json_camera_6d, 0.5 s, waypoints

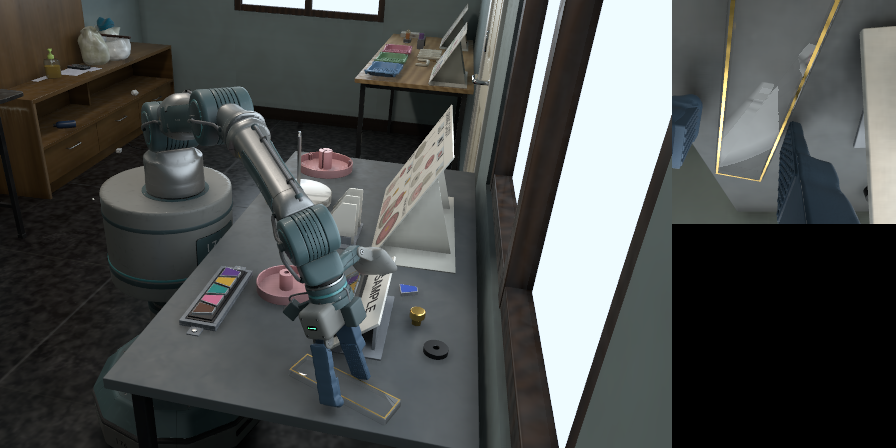R 35 240 927, 31 90 30, 54 -42 73, 66. Base. Camera 648, 5 -89 -45
{"arm": {"position": [0.035, 0.240, 0.927], "rotation": [-0.786, 0.061, 0.615, 0.538, -0.424, 0.729], "gripper": 0.066}, "base": [0.000, 0.000, 0.000]}

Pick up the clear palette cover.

{"arm": {"position": [0.035, 0.240, 0.927], "rotation": [-0.786, 0.061, 0.616, 0.538, -0.424, 0.728], "gripper": 0.041}, "base": [0.000, 0.000, 0.000]}
